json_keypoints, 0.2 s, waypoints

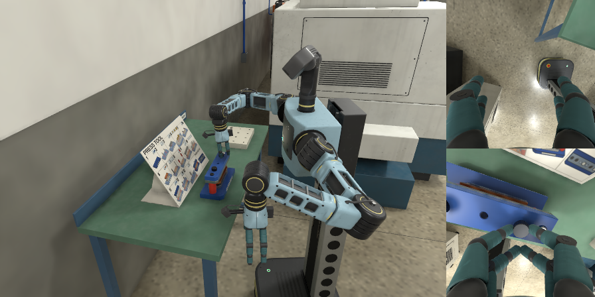R 375 -191 1003, -11 -3 -99, 5 -100 2, 20, tips 19 -17 131, 19 19 130, -19 6 127, -19 -7 127. L 299 481 1081, 0 0 -100, 0 -100 0, 112, tips 19 66 131, 19 -66 131, -19 -66 131, -19 66 131. Base. Camera 379 1137 1738, 0 -88 -47, -100 1 -3
{"right": {"points": [387.9, -187.6, 1121.8, 374.1, -170.7, 1002.1, 376.0, -210.6, 1002.9], "thumb": [18.7, -17.3, 131.0], "index": [18.6, 18.9, 130.5], "middle": [-18.6, 5.9, 126.9], "ring": [-18.6, -6.5, 126.9]}, "left": {"points": [298.9, 480.7, 1200.9, 298.7, 414.9, 1080.9, 298.8, 546.6, 1080.9], "thumb": [18.6, 66.1, 131.1], "index": [18.6, -66.1, 131.0], "middle": [-18.6, -66.1, 131.0], "ring": [-18.6, 66.1, 131.0]}, "base": [0.0, 0.0, 0.000]}

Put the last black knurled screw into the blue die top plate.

{"right": {"points": [390.9, -186.5, 1121.4, 385.9, -171.0, 1001.9, 371.6, -191.0, 1002.5], "thumb": [18.8, -7.3, 127.8], "index": [18.6, 0.8, 123.4], "middle": [-18.6, 0.8, 124.6], "ring": [-18.6, -2.2, 124.9]}, "left": {"points": [299.2, 481.3, 1200.5, 299.0, 415.5, 1080.5, 299.0, 547.2, 1080.5]}, "base": [0.1, -0.2, 0.000]}
